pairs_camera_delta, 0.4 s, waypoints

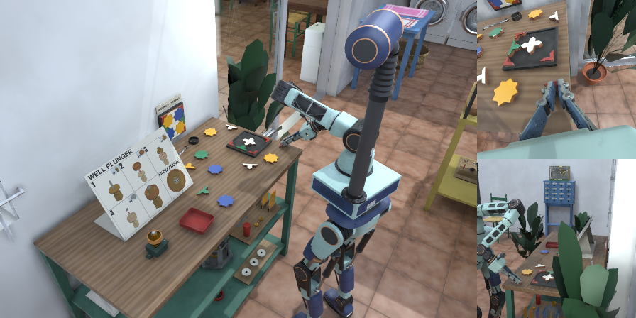R 249 -91 1970, -69 37 62, 37 -56 74, 9. Base. Camera 1153, 0 -80 -61

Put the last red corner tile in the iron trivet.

position x=-7 y=-21 z=-12 rotation rx=+0.0 ry=+0.5 rz=+0.3 grip=-9
